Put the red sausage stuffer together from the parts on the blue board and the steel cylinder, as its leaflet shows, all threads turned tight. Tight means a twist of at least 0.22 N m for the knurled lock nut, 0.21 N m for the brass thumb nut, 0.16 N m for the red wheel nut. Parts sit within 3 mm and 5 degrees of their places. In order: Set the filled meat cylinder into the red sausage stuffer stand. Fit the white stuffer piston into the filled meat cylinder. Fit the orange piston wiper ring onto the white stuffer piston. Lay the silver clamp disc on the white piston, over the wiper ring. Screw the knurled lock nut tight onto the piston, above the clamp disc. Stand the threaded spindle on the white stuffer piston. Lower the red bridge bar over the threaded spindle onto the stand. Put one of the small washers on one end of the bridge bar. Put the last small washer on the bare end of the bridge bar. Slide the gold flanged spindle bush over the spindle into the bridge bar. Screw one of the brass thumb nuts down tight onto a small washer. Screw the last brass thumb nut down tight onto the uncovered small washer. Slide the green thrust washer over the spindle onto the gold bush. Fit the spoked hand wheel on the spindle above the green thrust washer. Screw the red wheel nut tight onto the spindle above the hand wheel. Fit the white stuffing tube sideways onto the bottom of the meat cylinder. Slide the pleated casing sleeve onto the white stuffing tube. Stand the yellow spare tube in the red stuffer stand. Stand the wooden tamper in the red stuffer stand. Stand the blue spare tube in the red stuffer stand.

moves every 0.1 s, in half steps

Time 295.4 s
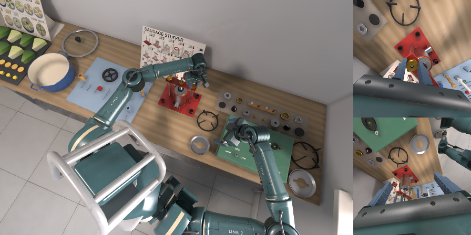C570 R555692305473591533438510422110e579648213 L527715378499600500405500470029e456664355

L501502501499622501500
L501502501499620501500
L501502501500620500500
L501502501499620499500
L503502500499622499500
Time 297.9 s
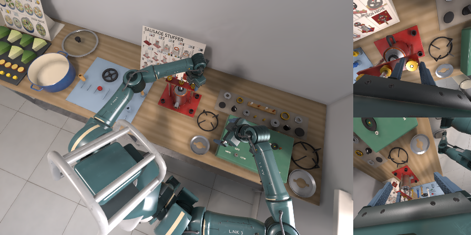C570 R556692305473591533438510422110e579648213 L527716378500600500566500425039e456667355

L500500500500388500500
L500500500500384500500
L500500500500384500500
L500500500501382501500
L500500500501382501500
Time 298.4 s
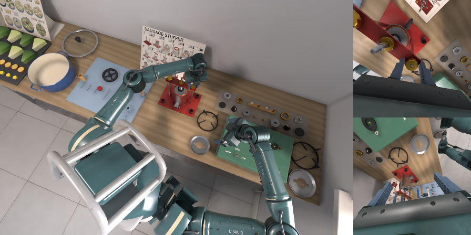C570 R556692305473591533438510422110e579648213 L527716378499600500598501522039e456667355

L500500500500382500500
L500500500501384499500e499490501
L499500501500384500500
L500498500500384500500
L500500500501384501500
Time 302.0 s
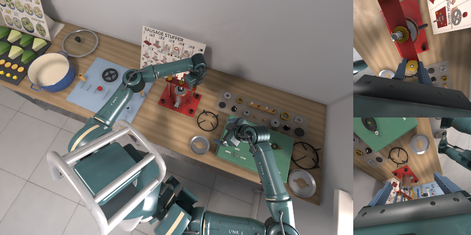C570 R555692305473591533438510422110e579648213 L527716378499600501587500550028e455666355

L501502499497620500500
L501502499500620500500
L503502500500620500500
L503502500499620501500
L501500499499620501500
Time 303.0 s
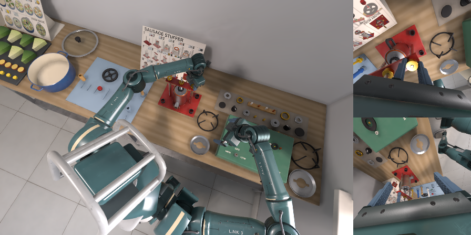C570 R555692305473591533438510422110e579648213 L527716378499600500548501412029e456667355

L501500499500502500510
hold
L501498499
hold
L499498501500484500500
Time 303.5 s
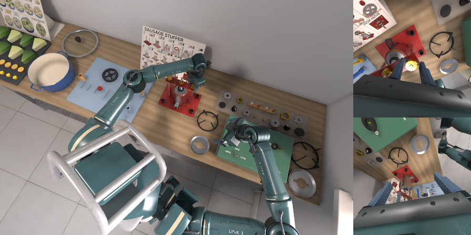C570 R556692305473591533438510422110e579648213 L527716378499600500548501412039e456667355

L499500501500456500500
L499500501500436500500
L500500500500430500500
L500500500500444500461
L500500500500472500500
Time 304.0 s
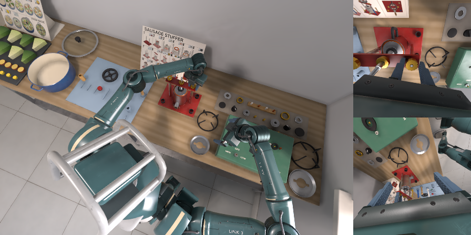C570 R556692305473591533438510422110e579648213 L527716378499600500583500444036e456667355

hold
hold
hold
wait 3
L501500499500544500500
L501502499500578500500
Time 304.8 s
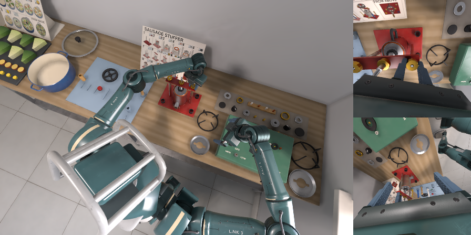C570 R555692305473591533438510422110e579648213 L527716378499600500574501432029e456667355

L501502499500562500500
hold
hold
hold
L501502499499504499510
hold
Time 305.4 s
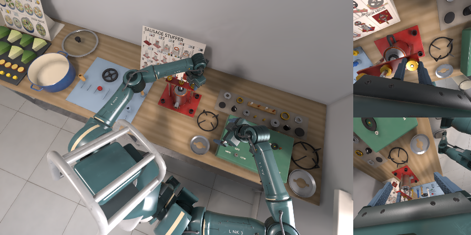C570 R555692305473591533438510422110e579648213 L527716378500600500559500419031e456667355

hold
hold
L499488501501478501500
L499468501501440501500
L500450500500424500500
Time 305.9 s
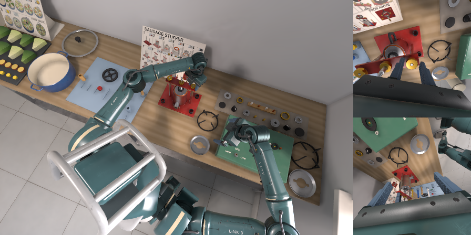C570 R556692305473591533438510422110e579648213 L527714378499600500568501426039e456665355

L500442500500432500500
L500440500500454500500
L500438500500478500500
L500452500
L500476500
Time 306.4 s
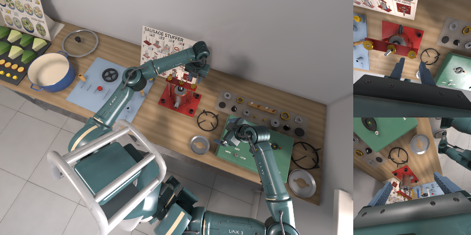C570 R556692305473591533438510422110e579648213 L527698378500600500593500462039e458658352

L500496500
hold
hold
L476480501500494500500
L450464503500486500500
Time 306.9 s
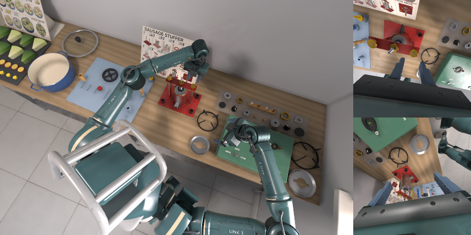C570 R556692305473591533438509422110e579648213 L524694378500600500594500465039e457657353

L421476507500476500500
L402504505500470500500e389498549
L392520507500468500500e383510546
L392528507500470500500e386516535
L395534507499470501500
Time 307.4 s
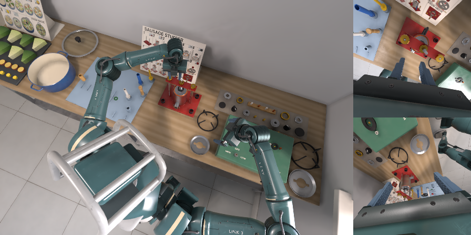C570 R556692305473591533438510422110e579648213 L498697380500600501600500491039e429657364

L395536507499468501500
L397536505499468501500
L395536507500470500500
L397536508500470500500
L397536508499470501500
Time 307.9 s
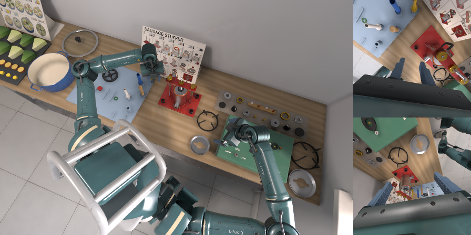C570 R556692305473591533438510422110e579648213 L473705381500600501599500516039e401664365

L397536505499468501500
L397536505499468501500
L397536505500470500500
L397536505500470500500
L397534505499470501500
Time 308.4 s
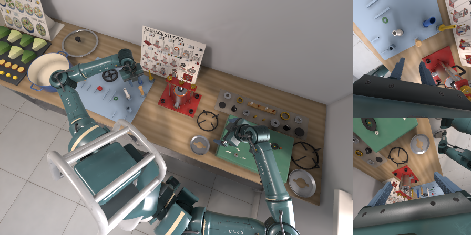C570 R556692305473591533438510422110e579648213 L442716382500600500589500546039e375670356

L398534507499470501500
L398538507500470500500
L399542505500470500500
L402548505500472500500
L408556505500472500500
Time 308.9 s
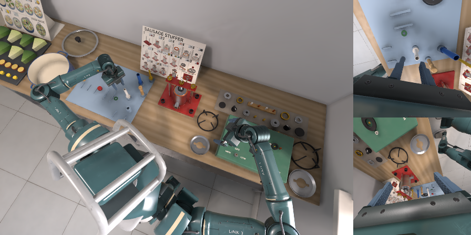C570 R556692305473591533438510422110e579648213 L416727384500600500573500568039e357674341

L418566507500474500500
L429578504500478500500
L443590505501484501500e483506477
L459596503501488501500e495508491
L477590502
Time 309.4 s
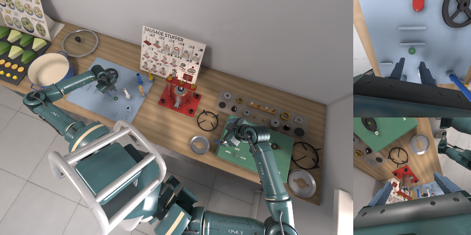C570 R556692305473591533438510422110e579649213 L400750385500600500561500579039e350675333

L492576500500498500500
L497546500
hold
hold
hold
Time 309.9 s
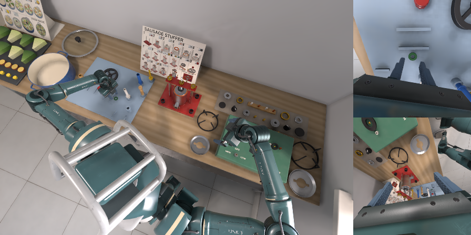C570 R556692305473591533438510422110e578649213 L399758385500600500561500579039e351675335

L501516501500498500500
L503534503
L501542501
L501540501501500499500
L500532500
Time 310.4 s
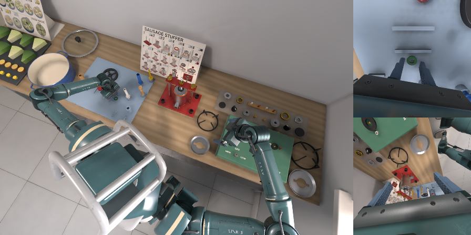C570 R556692305473591533438510422110e578649213 L400767385500600501560500580039e354676337

L500524500
L499512501
hold
hold
L500502500500500500461
hold
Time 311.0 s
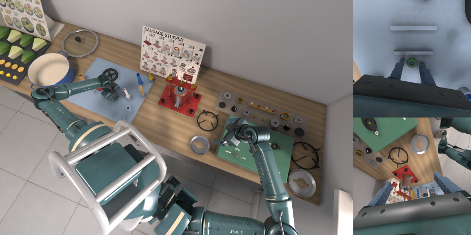C570 R556692305473591533438510422110e578649213 L399769385500600500560500580035e354677338

hold
hold
hold
hold
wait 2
L500478503
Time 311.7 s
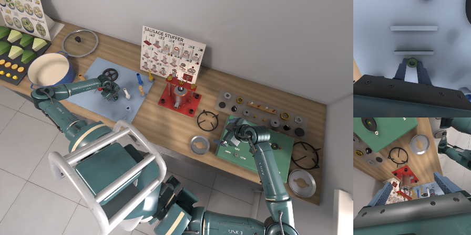C570 R556692305473591533438510422110e578649213 L400769385500600500560500580026e354677338

L501450501
L503418500
L506400497
L516390499
L528392501
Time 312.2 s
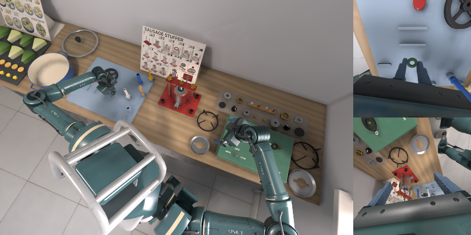C570 R556692305473591533438510422110e578649213 L401747385500600501560499580026e350674333

L547398499
L562408498
L576418499
L588430499
L599446499
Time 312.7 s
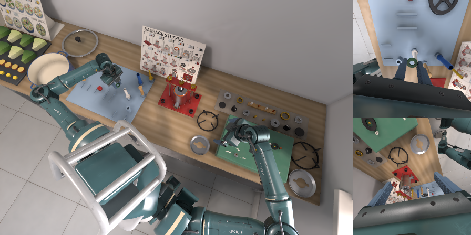C570 R556692305473591533438510422110e578649213 L418724385500600501560499580026e357675342

Re500500500 L605456499e570492566
L608464499e577484562
L609466501e582486560
L608470499e588490554
L608470499e594488548
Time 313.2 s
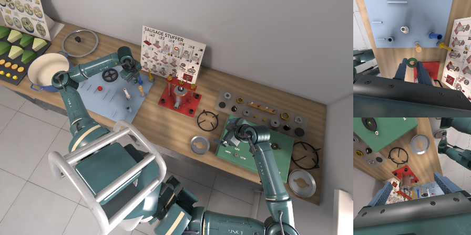C570 R556692305473591533438510422110e578649213 L447714385500600500560500580026e378672358

L608468499e594484540
L608468499e603480534
L608468499e603478526
L609468501
L608470499500500500500
